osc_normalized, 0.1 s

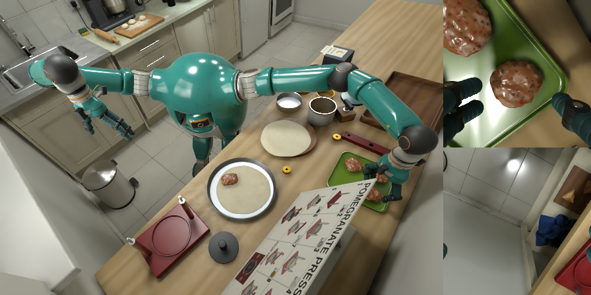R 406 -182 1156, 0 1 -100, 0 100 1, 126, tips 0 -75 146, 12 74 147, -12 74 147. L 375 681 958, 0 1 -100, 93 36 0, 63, tips 0 41 145, 12 -40 147, -12 -39 146. Base. Camera 806 350 1658, -59 -23 -78, -21 97 -12

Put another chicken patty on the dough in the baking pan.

[0.000, 0.000, 0.000, 0.000, 0.000, 0.000, -1.00, 0.000, 0.000, 0.000, 0.000, 0.000, 0.000, 0.000, 0.000, 0.000, -0.004, -0.003, -0.076, 0.000, 0.000, 0.000, -0.02, 0.000, 0.000, 0.000, 0.000, 0.000, 0.000, 0.000, 0.000, 0.000, 0.000, 0.000, 0.000]
